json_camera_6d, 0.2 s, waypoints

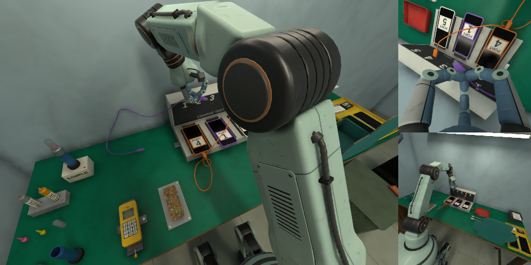R -5 -128 587, 41 53 74, -88 44 17, 0, tips 0 -6 131, 8 4 132, -7 4 133. Base. Camera 558, 0 -67 -75
{"arm": {"position": [-0.005, -0.128, 0.587], "rotation": [0.235, 0.725, -0.647, -0.883, 0.437, 0.169], "gripper": 0.000, "thumb": [0.000, -0.006, 0.131], "index": [0.008, 0.004, 0.132], "middle": [-0.007, 0.004, 0.133]}, "base": [0.000, 0.000, 0.000]}

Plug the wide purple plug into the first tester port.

{"arm": {"position": [-0.005, -0.128, 0.587], "rotation": [0.235, 0.726, -0.647, -0.883, 0.437, 0.170], "gripper": 0.000, "thumb": [0.000, -0.003, 0.129], "index": [0.001, 0.001, 0.127], "middle": [0.000, 0.000, 0.127]}, "base": [0.004, -0.033, 0.000]}
